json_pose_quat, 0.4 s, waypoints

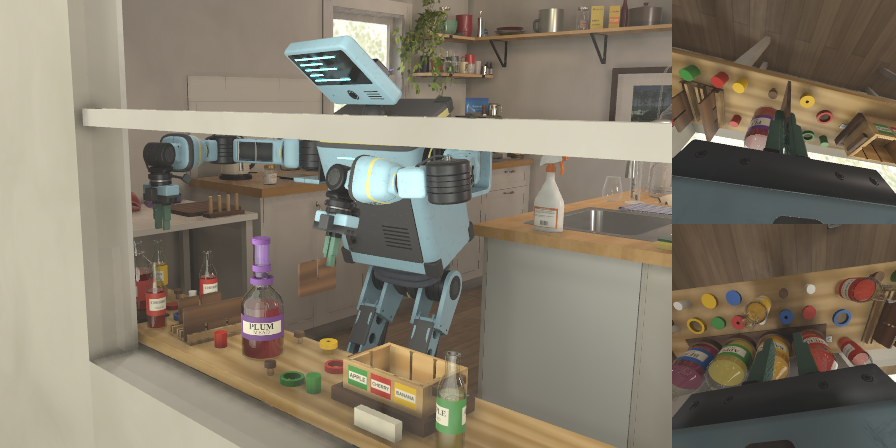R 436 -518 232, 0 1 -100, 1 100 1, 26. L 388 70 201, 26 -3 -97, 13 99 0, 4. Base. Camera 1717 1132 599, -78 -61 -18, -62 79 0
{"right": {"position": [0.436, -0.518, 0.232], "rotation": [0.002, 0.005, 1.000, 0.004], "gripper": 0.026}, "left": {"position": [0.388, 0.070, 0.201], "rotation": [0.130, 0.063, 0.989, -0.008], "gripper": 0.004}, "base": [0.000, 0.000, 0.000]}

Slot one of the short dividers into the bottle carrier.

{"right": {"position": [0.436, -0.517, 0.232]}, "left": {"position": [0.388, 0.071, 0.201], "gripper": 0.000}, "base": [0.021, 0.049, -0.015]}
